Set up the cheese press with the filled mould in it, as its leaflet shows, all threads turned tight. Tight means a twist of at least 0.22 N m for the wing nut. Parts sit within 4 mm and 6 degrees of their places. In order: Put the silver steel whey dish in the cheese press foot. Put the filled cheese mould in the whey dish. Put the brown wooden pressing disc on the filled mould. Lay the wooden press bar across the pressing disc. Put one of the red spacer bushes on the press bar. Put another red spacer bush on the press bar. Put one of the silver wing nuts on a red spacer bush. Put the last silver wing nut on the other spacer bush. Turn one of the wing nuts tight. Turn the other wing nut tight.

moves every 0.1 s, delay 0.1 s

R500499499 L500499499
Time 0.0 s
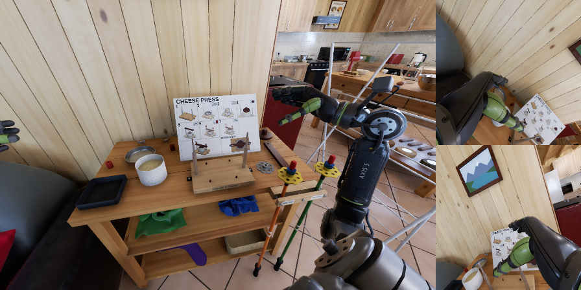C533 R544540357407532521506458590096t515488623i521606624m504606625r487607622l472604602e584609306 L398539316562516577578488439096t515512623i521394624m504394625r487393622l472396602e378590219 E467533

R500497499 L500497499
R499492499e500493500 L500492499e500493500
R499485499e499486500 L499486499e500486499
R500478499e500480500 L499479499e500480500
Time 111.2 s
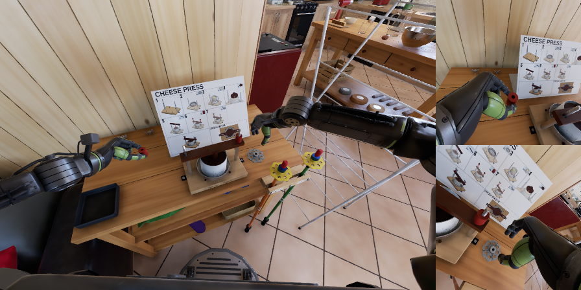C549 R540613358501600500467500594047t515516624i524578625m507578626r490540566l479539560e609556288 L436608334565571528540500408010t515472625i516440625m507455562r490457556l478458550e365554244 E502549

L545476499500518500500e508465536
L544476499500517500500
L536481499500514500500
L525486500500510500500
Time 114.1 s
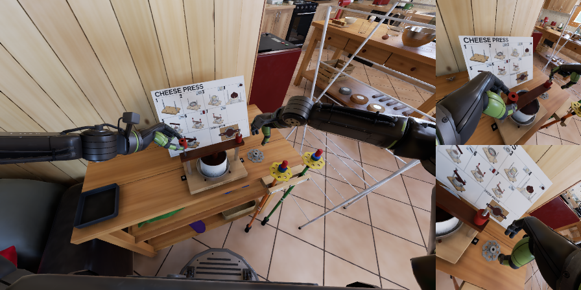C549 R540613357500600500467500594047t515516624i524578625m507578626r490540566l479539560e609556288 L467601335573568504508498400010t517471625i516439626m507455562r490457556l478458550e375537271 E502549

hold
L500500499
L500499499
hold
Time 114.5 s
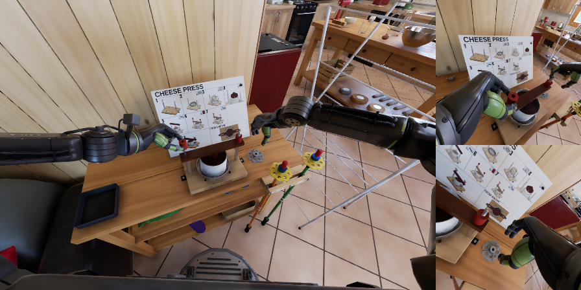C549 R540613357500600500467500594047t515516624i524578625m507578626r490540566l479539560e609556288 L467601335573568504508498400010t517471625i516439626m507455562r490457556l478458550e375537271 E502549

L500501498
L500504497
L499507497t500485495i502515495
L499508497
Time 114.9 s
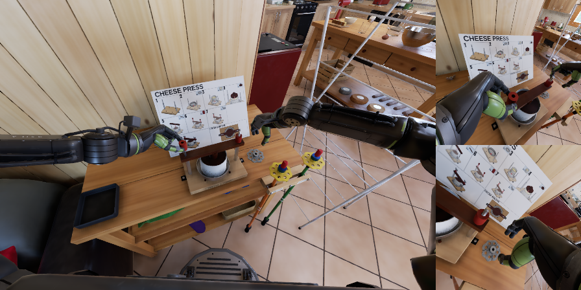C549 R540613357500600500467500594047t515516624i524578625m507578626r490540566l479539560e609556288 L467603334573568504508498400010t517471624i516438626m507455562r490457556l478458550e375539271 E502549

L500507498e502502504
L501505499
L501504500
L501503500
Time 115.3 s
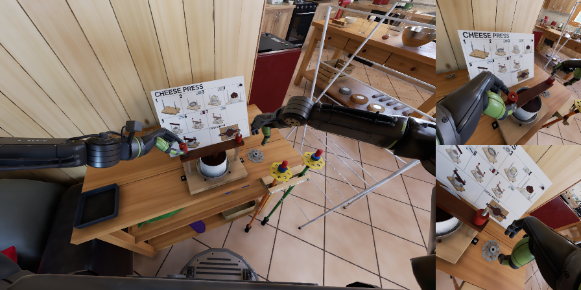C549 R540613357500600500467500594047t515516624i524578625m507578626r490540566l479539560e609556288 L467606335573568504508498400010t516471624i516438626m507455562r490457556l478458550e375540272 E502549

L501504500
L501506499
L500506499
L500505499
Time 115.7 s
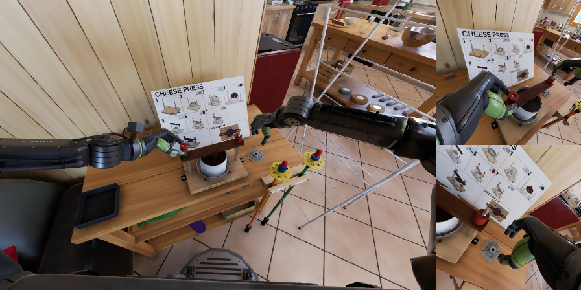C549 R540613358500600500467500594047t515516624i524578625m507578626r490540566l479539560e609556288 L467607335573568505508498400010t518471624i516439626m507455562r490457556l478458550e375541273 E502549

hold
hold
hold
L500500500
L500498500t499486496
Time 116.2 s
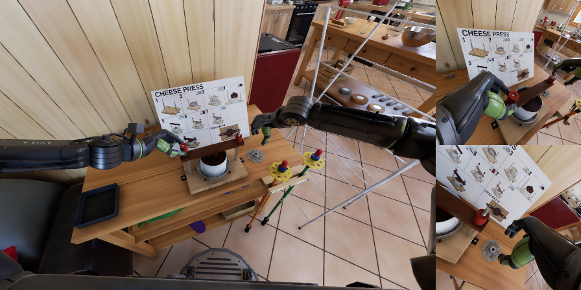C549 R540613358500600500467500594047t515516624i524578625m507578626r490540566l479539560e609556288 L467607335573568504508498400010t518471624i516438626m507455562r490457556l478458550e375541273 E502549

L499498501
L500498501
L500500499
L500501498
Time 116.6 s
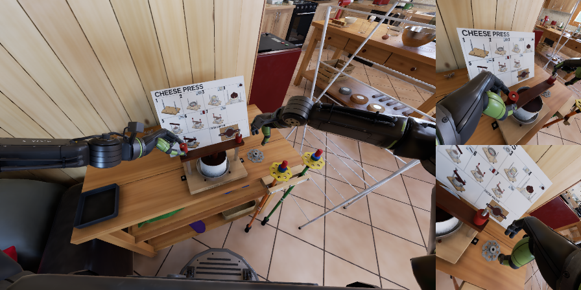C549 R540613357500600500467500594047t515516624i524578625m507578626r490540566l479539560e609556288 L467607335573568504508498400010t517472624i516439626m507455562r490457556l478458550e375541273 E502549

L501502498
L501502498e503496504
L500503498e503496504
L500503499
